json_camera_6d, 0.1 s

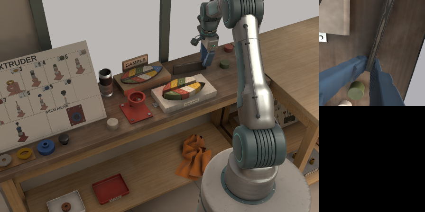R 199 -194 1681, -2 73 69, -30 -66 69, 12. Base. Camera 1049, 2 -72 -69
{"arm": {"position": [0.199, -0.194, 1.681], "rotation": [-0.955, 0.189, -0.230, -0.297, -0.662, 0.688], "gripper": 0.012}, "base": [0.000, 0.000, 0.000]}

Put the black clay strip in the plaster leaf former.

{"arm": {"position": [0.199, -0.199, 1.677], "rotation": [-0.955, 0.189, -0.230, -0.297, -0.662, 0.689], "gripper": 0.000}, "base": [0.000, 0.000, 0.000]}
